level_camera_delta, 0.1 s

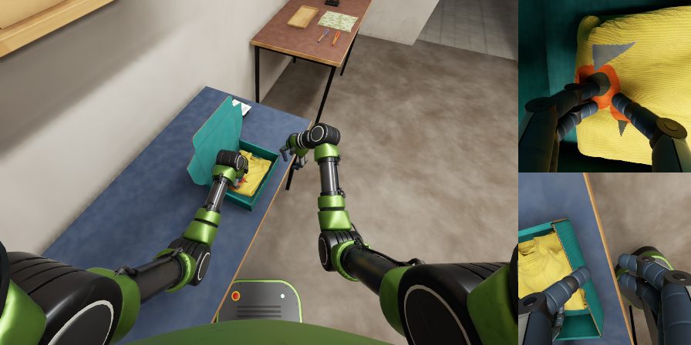R 132 738 512, -9 100 4, 81 9 -58, 30, tips 0 -24 146, 12 23 146, -12 23 147. L -96 850 474, -11 99 -10, 46 14 88, 13, tips 0 17 146, 12 -14 147, -12 -14 146. Base. Head 0 58. Camera 880, 0 85 53, 100 0 0

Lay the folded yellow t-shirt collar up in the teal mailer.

R500500500500500500501t500500500i500500500m500501500 L496503493499500500501t500501501i500500500m500500500 B500500500
